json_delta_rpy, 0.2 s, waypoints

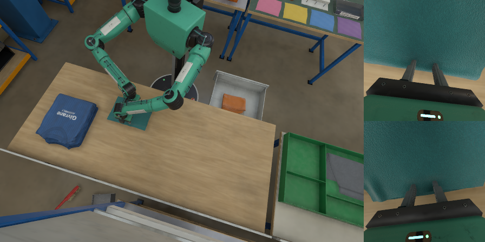R 514 -12 819, 0 0 -100, 35 -94 0, 41. L 661 47 820, 0 0 -100, -36 93 0, 41. Base. Camera 881 600 2123, -34 -17 -93, -60 80 8

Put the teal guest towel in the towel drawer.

{"right": {"position": {"x": 0.5, "y": -0.9, "z": -1.9}, "rotation": {"roll": -0.1, "pitch": 0.1, "yaw": 0.0}, "grip": 0.33}, "left": {"position": {"x": 0.6, "y": 1.2, "z": -2.1}, "rotation": {"roll": 0.0, "pitch": 0.1, "yaw": 0.0}, "grip": 0.33}}
